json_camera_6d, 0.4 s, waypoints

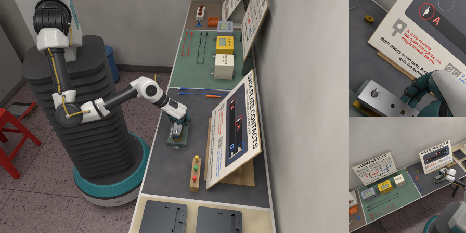R 16 24 1104, 5 69 72, 99 7 -14, 28, tips 15 25 124, 24 68 125, 7 68 125, -10 43 55, -22 42 50. Base. Camera 877, -5 -70 -71
{"arm": {"position": [0.016, 0.024, 1.104], "rotation": [0.147, -0.722, 0.676, 0.988, 0.070, -0.140], "gripper": 0.028, "thumb": [0.015, 0.025, 0.124], "index": [0.024, 0.068, 0.125], "middle": [0.007, 0.068, 0.125], "ring": [-0.010, 0.043, 0.055], "little": [-0.022, 0.042, 0.050]}, "base": [0.000, 0.000, 0.000]}

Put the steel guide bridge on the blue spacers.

{"arm": {"position": [0.016, 0.025, 1.105], "rotation": [0.143, -0.721, 0.678, 0.988, 0.064, -0.141], "gripper": 0.033, "thumb": [0.015, 0.022, 0.124], "index": [0.024, 0.072, 0.125], "middle": [0.007, 0.072, 0.125], "ring": [-0.010, 0.043, 0.056], "little": [-0.022, 0.042, 0.050]}, "base": [0.000, 0.000, -0.001]}
